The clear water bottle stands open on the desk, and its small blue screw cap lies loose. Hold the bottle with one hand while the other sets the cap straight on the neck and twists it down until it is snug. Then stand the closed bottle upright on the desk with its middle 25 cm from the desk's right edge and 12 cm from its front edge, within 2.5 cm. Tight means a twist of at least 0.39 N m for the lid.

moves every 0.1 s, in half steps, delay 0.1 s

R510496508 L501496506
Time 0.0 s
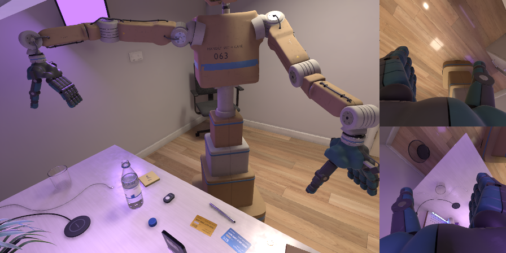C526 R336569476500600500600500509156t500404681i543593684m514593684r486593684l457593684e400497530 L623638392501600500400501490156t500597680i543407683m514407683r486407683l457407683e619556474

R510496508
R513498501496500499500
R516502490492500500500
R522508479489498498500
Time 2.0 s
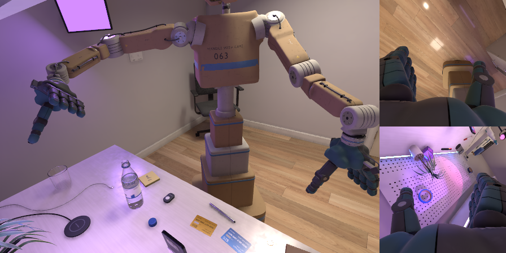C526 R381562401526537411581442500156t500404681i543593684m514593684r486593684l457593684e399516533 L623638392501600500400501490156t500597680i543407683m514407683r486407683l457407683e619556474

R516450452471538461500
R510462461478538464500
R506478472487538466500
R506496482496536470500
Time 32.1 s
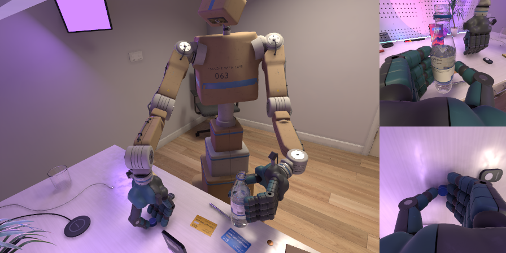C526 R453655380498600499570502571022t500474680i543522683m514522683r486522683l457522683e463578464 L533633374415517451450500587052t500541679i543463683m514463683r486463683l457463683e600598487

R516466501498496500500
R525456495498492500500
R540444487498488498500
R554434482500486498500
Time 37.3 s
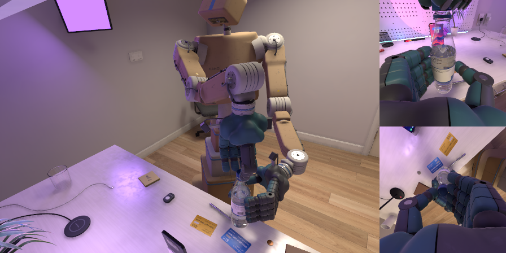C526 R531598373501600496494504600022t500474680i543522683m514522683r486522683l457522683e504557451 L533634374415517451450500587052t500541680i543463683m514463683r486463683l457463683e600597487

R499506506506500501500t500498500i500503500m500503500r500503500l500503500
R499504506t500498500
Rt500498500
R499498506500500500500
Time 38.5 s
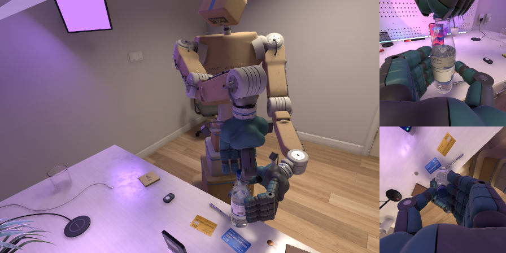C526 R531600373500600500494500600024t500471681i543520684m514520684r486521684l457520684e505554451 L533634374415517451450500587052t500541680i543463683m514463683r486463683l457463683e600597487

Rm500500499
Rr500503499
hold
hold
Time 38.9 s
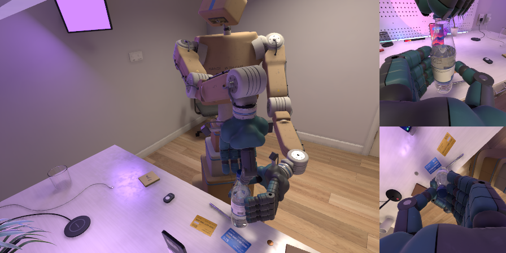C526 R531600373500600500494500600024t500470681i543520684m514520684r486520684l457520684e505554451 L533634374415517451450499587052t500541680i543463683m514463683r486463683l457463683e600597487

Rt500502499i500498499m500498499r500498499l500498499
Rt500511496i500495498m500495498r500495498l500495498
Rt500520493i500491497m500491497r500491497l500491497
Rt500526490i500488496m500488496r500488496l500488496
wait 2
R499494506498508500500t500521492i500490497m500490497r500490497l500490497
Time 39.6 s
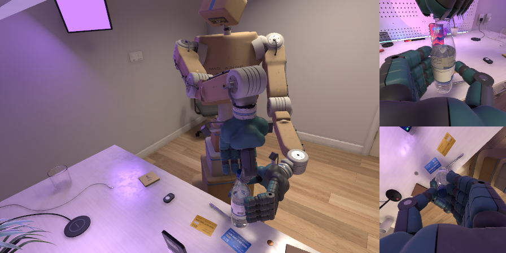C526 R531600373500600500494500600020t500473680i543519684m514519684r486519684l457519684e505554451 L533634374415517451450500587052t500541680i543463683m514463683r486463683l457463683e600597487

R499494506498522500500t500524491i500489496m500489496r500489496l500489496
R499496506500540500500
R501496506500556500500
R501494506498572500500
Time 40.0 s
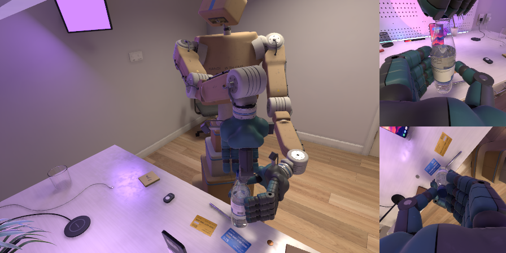C526 R531600373500600500511500599020t500473680i543519684m514519684r486519684l457519684e505554451 L533634374415517451450500587052t500541680i543463683m514463683r486463683l457463683e600597487

R499494506498590500500
R499496506500600500500
R499496504500602500500
R499496506498602502500
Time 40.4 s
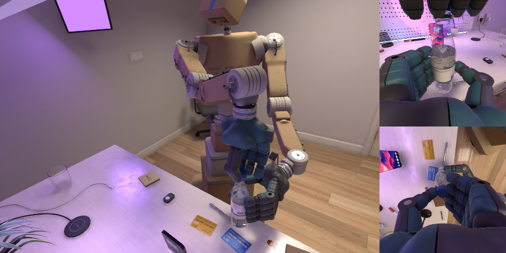C526 R531600373500600501570500572020t500473680i543519684m514519684r486519684l457519684e505553450 L533634374415517451450500587052t500541680i543463683m514463683r486463683l457463683e600597487

R499494506498602502500
R499496506500602500500
R499496506500602500500
R498496509500602502500
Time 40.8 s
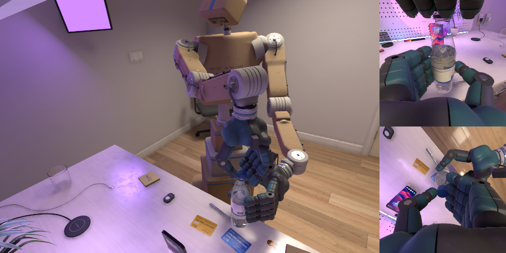C526 R531601373500600501600500502020t500473680i543519684m514519684r486519684l457519684e505553450 L533634374415517451450500587052t500541680i543463683m514463683r486463683l457463683e600597487

R500494508498600502500
R500494508498602500500
R500496508500602500500
R499496506500602500500
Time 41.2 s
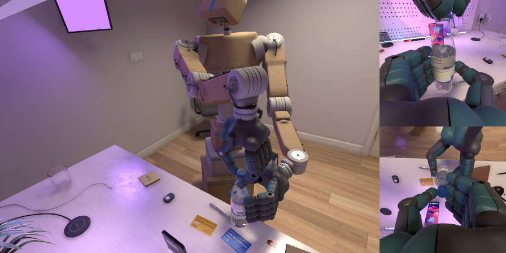C526 R531601373500600500572500430020t500473680i543519684m514519684r486519684l457519684e505553451 L533634374415517451450500587052t500541680i543463683m514463683r486463683l457463683e600597487

R499494506500602500500
R500496508500600500500
R500496508500600500500
R499494506500602500500
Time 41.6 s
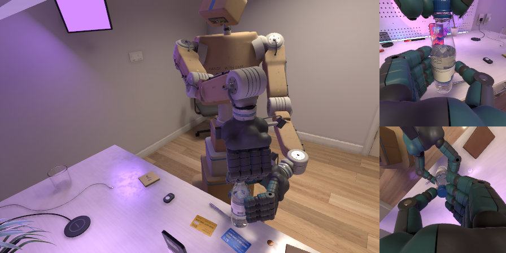C526 R531601373501600501502501400020t500473680i543519684m514519684r486519684l457519684e505553450 L533634374415517451450500587052t500541680i543463683m514463683r486463683l457463683e600597487

R499494506500602500500
R499494506500592500500
R500496508500576500500
R502496508500562500500
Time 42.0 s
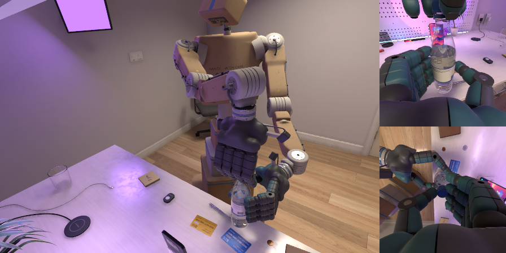C526 R530601373501600500433501426020t500473680i543519684m514519684r486519684l457519684e504554451 L533634374415517451450500587052t500541680i543463683m514463683r486463683l457463683e600597487

R501494506500552500500
R501494506500544500500
R499494506500538500500
R499494506500536500500t500521492i500490496l500490496
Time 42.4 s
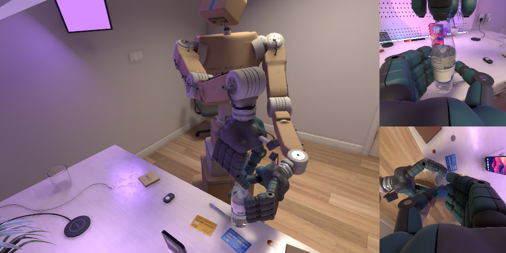C526 R531601373501600500408501460020t500473680i543519684m514519684r486519684l457519684e504554451 L533634374415517451450500587052t500541679i543463683m514463683r486463683l457463683e600597487

R499494506500536500500t500523491i500489496m500488495r500488495l500489496
R499494506498538500500
R500496508498538500500
R502496508500532500500
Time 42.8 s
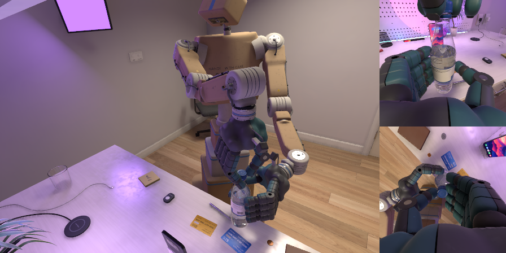C526 R530601373501600500401501487020t500473680i543518684m514518684r486519684l457518684e504554451 L533634374414517452451500587052t500541679i543463683m514463683r486463683l457463683e600597486

R501496506502522500500
R501494506500516500500
R499494506500514500500
R499494506500514500500
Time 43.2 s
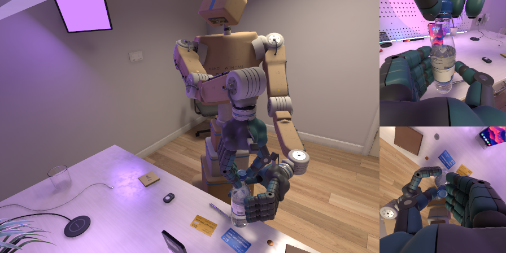C526 R531601373500600500400500504020t500473680i543518684m514518684r486519684l457518684e504554451 L533634374414517452451500587052t500541679i543463683m514463683r486463683l457463683e601597486

R499494506500516500500
R501494506500516500500
R501494506500516500500
R502494508500514498500
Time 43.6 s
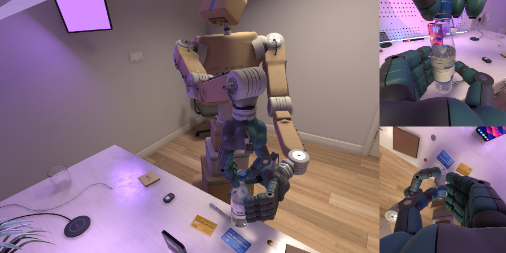C526 R530601373500600500401500513020t500473680i543519684m514518684r486519684l457518684e505554451 L533634374414517452452500587052t500541679i543463683m514463683r486463683l457463683e601597486

R500496508500514498500 Lt500479496m500513496
R499496506500516500500
R501494506500516500500
R501494506500516498500
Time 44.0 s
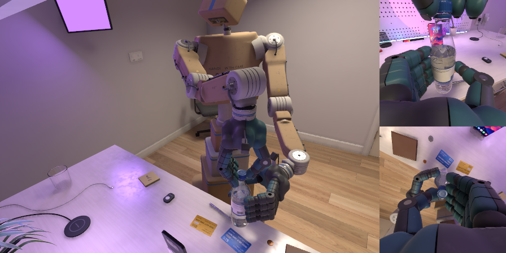C526 R530601373500600500402500522020t500473680i543519684m514519684r486519684l457518684e505554451 L533634375414517452452500588052t500541679i543463683m514463683r486463683l457463683e601597486

R499496506498516498500
R499496506498516500500
R501494506500516500500
R501494506500516498500
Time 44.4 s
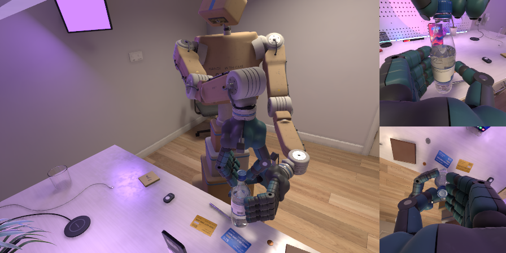C526 R530601373500600500405500531020t500473680i543518683m514518683r486518683l457518683e505555451 L533634374414518452452500587052t500541679i543463683m514463683r486463683l457463683e601597486

R499494506500516498500
R499496506500520500500
R499496506500530500500
R501496506500538500500
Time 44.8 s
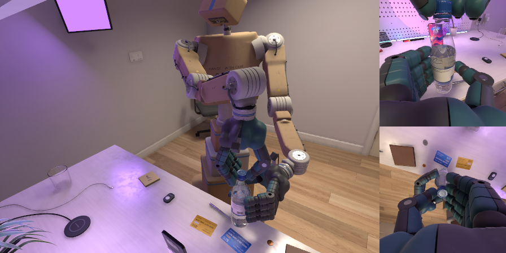C526 R530601373500600500409500541020t500473680i543518683m514518683r486518683l457518683e505554451 L533634374414517452451500587052t500541679i543463683m514463683r486463683l457463683e601597486

R501494506500540500500
R501494506498540500500
R499494506498540498500
R499496506500534498500
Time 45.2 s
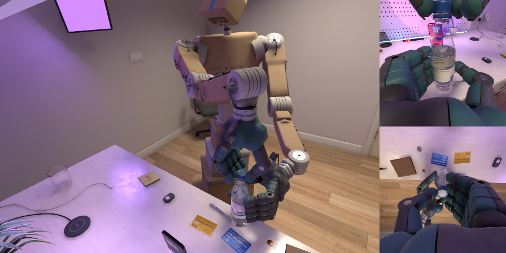C526 R531601373499600500423500564020t500473680i543518683m514518683r486519684l457518683e505554451 L533634374414517453452499588052t500541679i543463683m514463683r486463683l457463683e601596486

R499496506500524500500
R501496506500518500500
R501494506500516498500
R499494506498514498500
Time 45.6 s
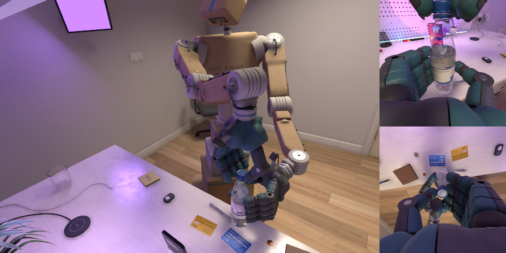C526 R531601373500600500436499577020t500473680i543518683m514518683r486519683l457518683e505554451 L533634374414518452451500587052t500541679i543463683m514463683r486463683l457463683e601597486

R499496506498514500500
R499496506500512500500
hold
L501492506
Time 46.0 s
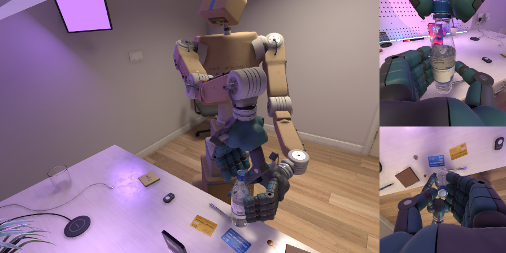C526 R531601373500600500443500582020t500473680i543518683m514518683r486518683l457518683e505554451 L533634374414518452451500587052t500541679i543463683m514463683r486463683l457463683e600597486

hold
hold
Lt500489499i500507499m500507499r500507499l500506499
L504492507t500499500i500499500m500499500r500499500l500499500
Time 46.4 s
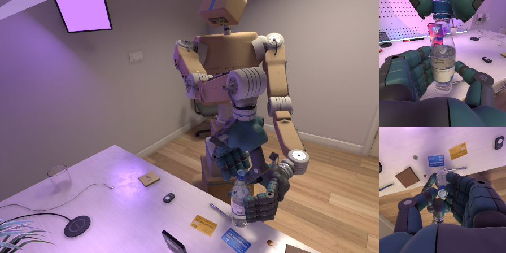C526 R531601373500600500443500582020t500473680i543518683m514518683r486518683l457518683e505554451 L533634374414518452452500587052t500541679i543463683m514463683r486463683l457463683e600597486

Lt500501500
L504492507t500502500i500499500m500499500r500499500l500499500
R501494506 Lt500502500i500499500m500499500r500499500l500499500
Lt500502500i500498500m500498500r500498500l500498500
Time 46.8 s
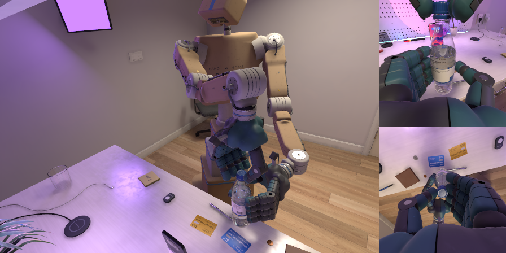C526 R530601373500600500443500582020t500473680i543518683m514518683r486518683l457518683e505554451 L534634375414517452451500587057t500544680i543460684m514460684r486460684l457460684e601598487

L501494506t500508500i500492499m500490499r500490499l500490499
Rt500520493i500490497m500489496r500489496l500491497 Lt500516500i500487499m500484499r500483499l500483499
Rt500515496i500493498m500491497r500491497l500493498 L502494508t500518501i500484500m500483500r500482500l500480500
Lt500513500m500489500r500489500l500488500
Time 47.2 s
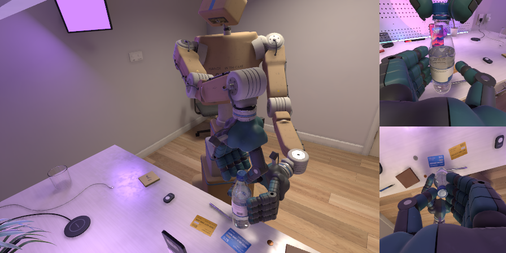C526 R531601373500600500444500583020t500473680i543518683m514518683r486518683l457518683e505554451 L534633375415517451450500587071t500549680i543452683m514452683r486452683l457452683e601598487

Rt500515495 Lt500507500l500495500
hold
hold
hold
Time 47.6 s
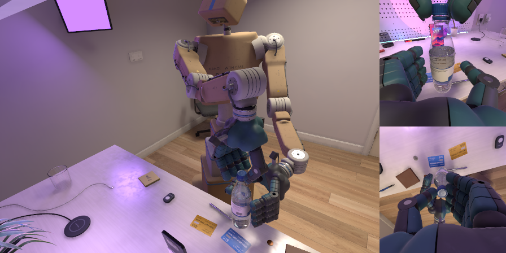C526 R531601373500600500444500583020t500472680i543518684m514518684r486518684l457518684e505554451 L534633375415517451450500587093t500561680i543442683m514442683r486442683l457442683e601598488

L501496504
hold
L501494506
hold
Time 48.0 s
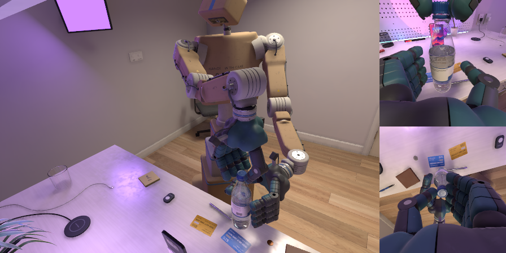C526 R531601373500600500444500583020t500472680i543518684m514518684r486518684l457518684e505554451 L534634374415517451450500587094t500561680i543442683m514442683r486442683l457442683e601598487

hold
R499490506 L499490506
R499482506e505468497 L499482506e499474486
R500470508e505454497 L500470508e501460484
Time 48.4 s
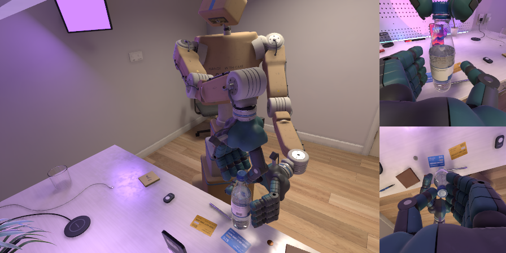C526 R531601373500600500444500583020t500472680i543518684m514518684r486518684l457518684e505554451 L534634374415517451450500587094t500561680i543442683m514442683r486442683l457442683e601598487

R500458508e505440497 L500456508e501446484
R500450508e507432496 L500450508e501442484
R501440506t500518494i500491497m500490496r500490496l500491497e507426494 L501442506e501444487
R501444506t500521493m500489496r500489496e507428494 L501446506e501446485
